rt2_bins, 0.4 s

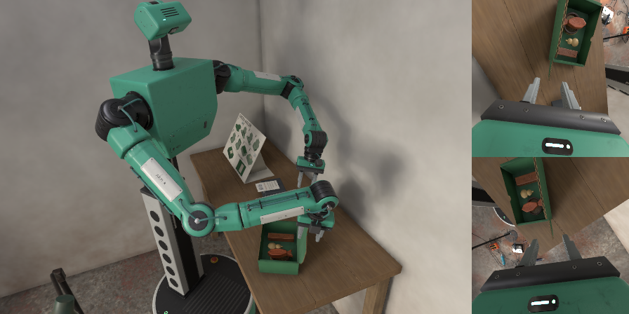R 616 0 244, -23 9 -97, 89 43 -17, 50. L 484 273 239, -8 -23 -97, -89 -43 18, 44. Base. Camera 910 -731 1016, -54 68 -50, 81 57 -9

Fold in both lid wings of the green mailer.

0 120 132 92 128 128 128 138 124 114 74 128 128 126 133 128 128 128
